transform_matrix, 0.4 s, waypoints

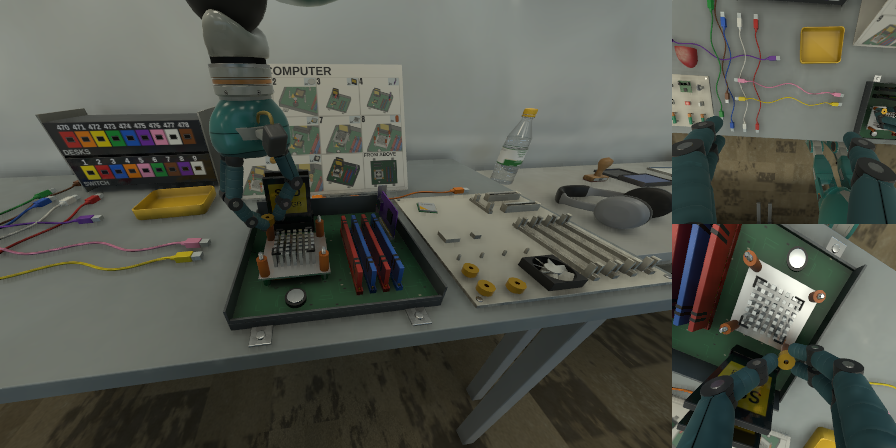R 485 44 72, 1 0 -100, -48 87 -1, 11, tips 0 -14 145, 12 13 146, -12 15 147. L 511 371 313, 0 1 -100, 0 -100 -1, 126, tips 0 75 145, 12 -74 147, -12 -74 147. Base. Head -8 33. Camera 196 -13 235, 83 -12 -54, -14 -99 0
right matrix: -0.875 -0.484 0.010 0.485 -0.484 0.875 0.000 0.044 -0.009 -0.005 -1.000 0.072; gripper: 0.011; thumb: 0.000 -0.014 0.145; index: 0.012 0.013 0.146; middle: -0.012 0.015 0.147
left matrix: 1.000 -0.002 0.002 0.511 -0.002 -1.000 0.006 0.371 0.002 -0.006 -1.000 0.313; gripper: 0.126; thumb: 0.000 0.075 0.145; index: 0.012 -0.074 0.147; middle: -0.012 -0.074 0.147
base: 0.000 0.000 0.000
head: -0.141 0.575

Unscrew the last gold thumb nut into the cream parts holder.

right matrix: -0.968 0.252 0.008 0.484 0.252 0.968 -0.008 0.044 -0.010 -0.005 -1.000 0.072; gripper: 0.020; thumb: 0.000 -0.018 0.145; index: 0.012 0.017 0.146; middle: -0.012 0.018 0.147
left matrix: 1.000 -0.002 0.002 0.511 -0.002 -1.000 0.005 0.372 0.002 -0.005 -1.000 0.313
